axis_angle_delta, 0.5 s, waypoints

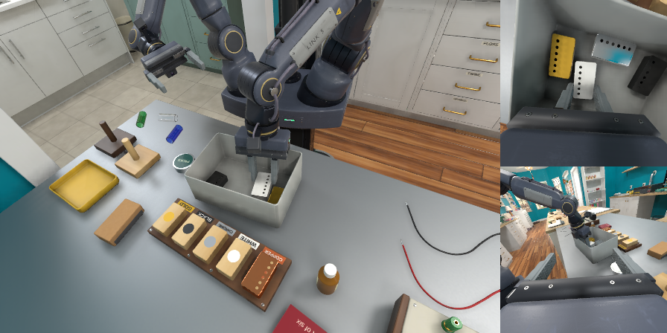R 383 -167 177, 48 86 -15, 86 -50 -10, 110. L 529 103 26, 19 2 -98, 11 -99 0, 37. Camera 889 276 502, -59 -34 -74, -38 92 -12

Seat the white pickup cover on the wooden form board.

right position: 0.0 0.0 0.0; rotation: -0.43 -0.90 0.07 0.1
left position: 0.0 0.0 3.3; rotation: 0.18 -0.91 -0.36 0.6; gripper: 2.8
